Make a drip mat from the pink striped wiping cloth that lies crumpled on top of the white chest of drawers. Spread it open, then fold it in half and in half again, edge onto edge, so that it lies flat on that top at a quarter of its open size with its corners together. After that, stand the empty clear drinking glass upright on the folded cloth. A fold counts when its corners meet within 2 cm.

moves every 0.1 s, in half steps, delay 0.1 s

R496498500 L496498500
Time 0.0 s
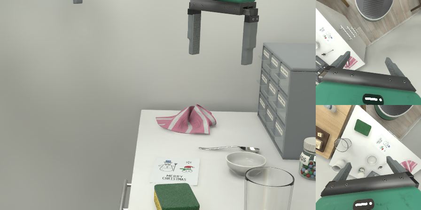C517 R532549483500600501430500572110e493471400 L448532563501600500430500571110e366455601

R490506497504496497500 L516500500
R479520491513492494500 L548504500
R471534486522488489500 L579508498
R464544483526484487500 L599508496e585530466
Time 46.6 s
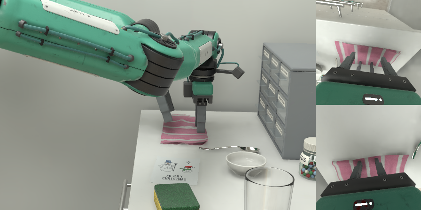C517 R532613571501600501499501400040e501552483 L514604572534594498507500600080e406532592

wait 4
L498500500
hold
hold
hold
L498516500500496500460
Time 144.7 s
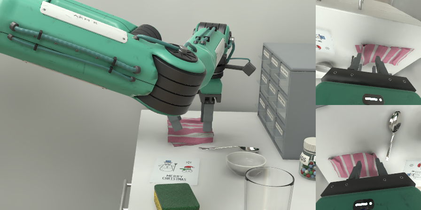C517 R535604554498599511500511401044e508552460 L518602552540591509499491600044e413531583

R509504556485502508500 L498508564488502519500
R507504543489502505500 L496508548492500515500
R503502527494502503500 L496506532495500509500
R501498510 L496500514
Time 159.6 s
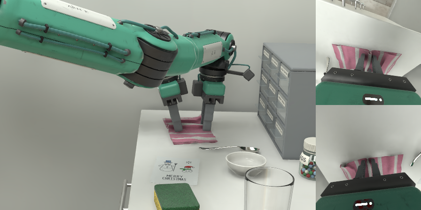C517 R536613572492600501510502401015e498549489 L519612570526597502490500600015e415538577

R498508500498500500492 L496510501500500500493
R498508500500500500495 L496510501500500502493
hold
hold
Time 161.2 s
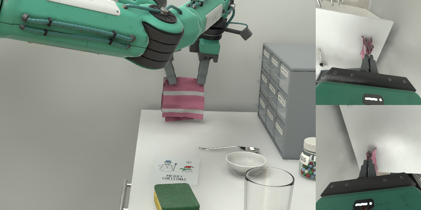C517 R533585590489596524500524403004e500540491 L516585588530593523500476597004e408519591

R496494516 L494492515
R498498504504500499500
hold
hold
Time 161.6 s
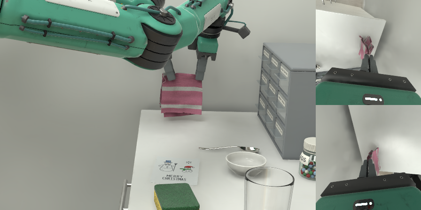C517 R532584593489595530500530405004e500541492 L515583591531591528500471596004e407517593

hold
hold
hold
hold
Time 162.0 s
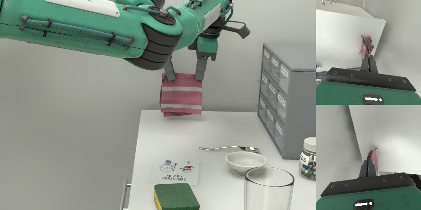C517 R532584593489595530500530405004e500541492 L515583591531591528500471596004e407517593

hold
hold
hold
hold
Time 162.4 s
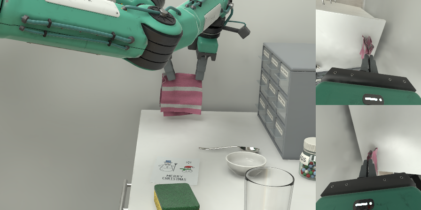C517 R532584593489595530500530405004e500541492 L515583591531591528500471596004e407517593

hold
hold
hold
hold
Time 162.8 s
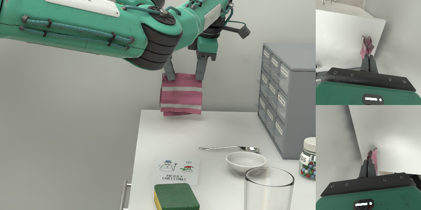C517 R532584593489595530500530405004e500541492 L515583591531591528500471596004e407517593

hold
hold
hold
hold
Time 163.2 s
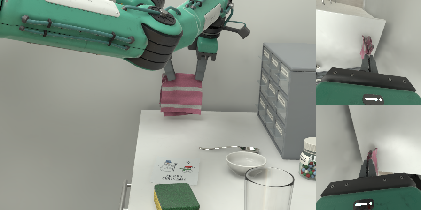C517 R532584593489595530500530405004e500541492 L515583591531591528500471596004e407517593

hold
hold
hold
hold
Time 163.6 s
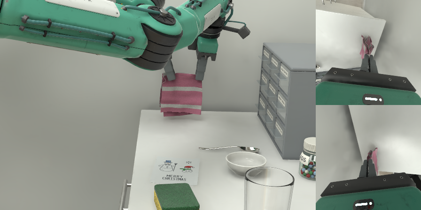C517 R532584593489595530500530405004e500541492 L515583591531591528500471596004e407517593

hold
R499512492504500500500 L495510493504500500500
R498522482508500501500 L496520485508500501500
R500528464510500499500 L498526466510500501500
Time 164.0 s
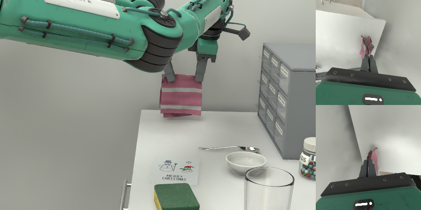C517 R532585592489594532500532405004e500542491 L515585591531591529500469595004e408517592

R502526448510500499500 L500524450512500501500
R502524438510500501500 L500520439510500503500
R501518440508500501500 L500516437508500503500
R500514452506500501500 L498512451508498501500
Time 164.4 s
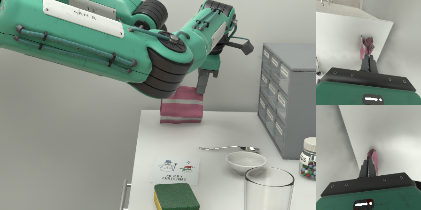C517 R533590582489592539500539408004e504550476 L516590580529589536500462593004e412519587

R500508468504500500500 L498506469
R498504484 L496502485502500500500
hold
R498500498
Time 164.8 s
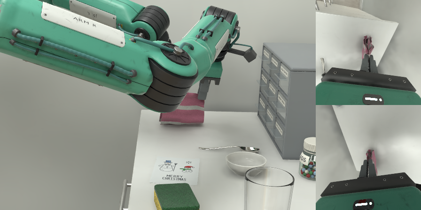C517 R533592576489590541500541409004e505554467 L516592575529588539500459591004e414520582

hold
hold
R499504492502500498500e503498494 L497502492502500500500
R500512486 L498508486
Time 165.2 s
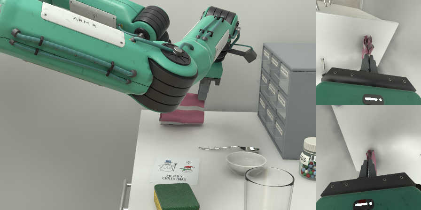C517 R533592576489590541500541409004e505554467 L516592574529588539500459591004e415520582

R499518476504500500500 L499516476504500500500
R498524468506500501500 L500520468506500501500
R501524462506500501500 L501520462506500503500
R500518464 L499518462504500502500
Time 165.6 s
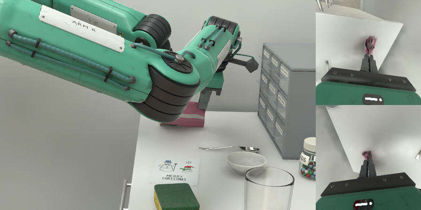C517 R534597570489589544499544410004e506556460 L517596569528587542500457590004e417522578

R498514471504500500500 L498512469504498500500
R496510481 L496506481
R497502492 L497502492
hold
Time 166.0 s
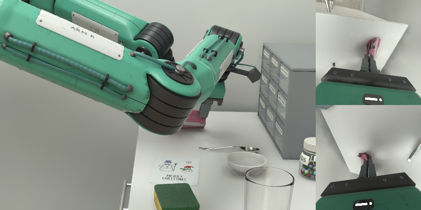C517 R534600564488588546499546411004e506559453 L517599563527586544500455589004e419524572

hold
hold
R498494504 L495492505
R497490510498500498500 L494486513
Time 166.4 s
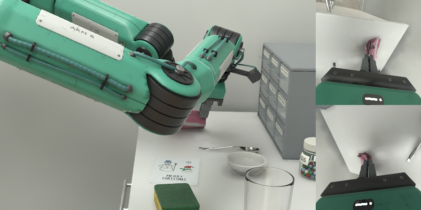C517 R534600564488588546499546411004e506559453 L517599563527586543500455589004e419524572

R496484516496500498500 L495480522498502500500
R495482522496500500500 L495476528496502498500
R495480524496500500500 L494474532496500498500
R495482522496500500500 L494476530496500500500
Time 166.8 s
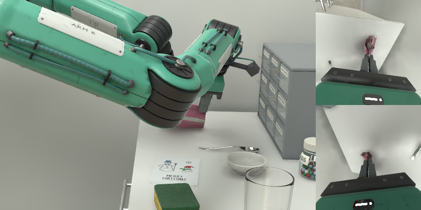C517 R534597568488589544500544410004e506557457 L517595568528587542500456590004e418522576

R498482520 L496476530496500500500
R496482520496500500500 L496476530496500498500
R494484519 L494476532496500498500
R493484521496500498500 L492476531
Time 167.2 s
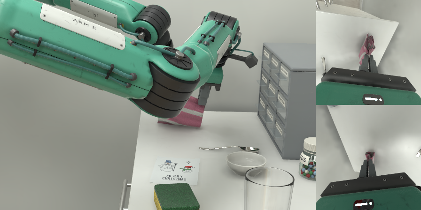C517 R533594573488590541500541409004e506555463 L517591575529588539500459591004e415519581

R496488514 L493482523498500500500
R497492508 L496488516
hold
R500498500 L496494501
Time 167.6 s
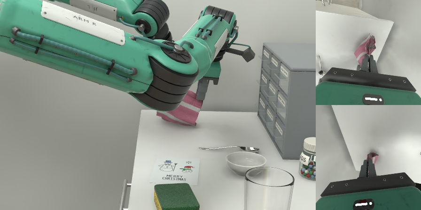C517 R532592576489591540500540408004e506553467 L516588579529588537500461592004e413517585

hold
hold
R498498498
L496498500
R499500496 L496502500
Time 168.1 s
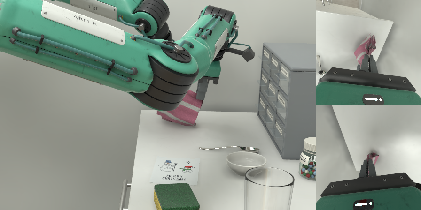C517 R532592576489591540500540409004e506553467 L516587579529588537500461592004e413517585

R499504494 L494508497
R499506492 L494514497502500500500
R499508490502500500500 L497518496
R500508488 L497518496504500500500
